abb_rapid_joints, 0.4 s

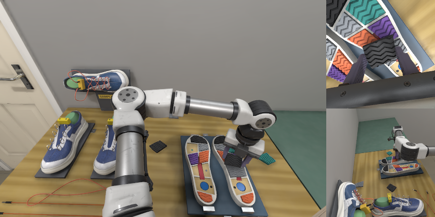R joints 8 102 89 114 80 86 -67, 427 -406 881, 1 0 -100, -82 -58 -1, 58. Torso joints 568. Base. Camera 249 -35 1372, 72 -32 -62, -40 -91 0
MoveAbsJ [7.7,101.6,89.0,114.4,79.5,86.5,-67.1], vmax, fine, tool0;
g_MoveTo 57.9;
Set_torso [568.3];
Set_base [0.0,0.0,0.0];

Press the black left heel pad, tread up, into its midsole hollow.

MoveAbsJ [10.8,104.1,90.3,123.3,78.3,82.5,-102.6], vmax, fine, tool0;
g_MoveTo 49.1;
Set_base [0.0,-0.1,0.0];
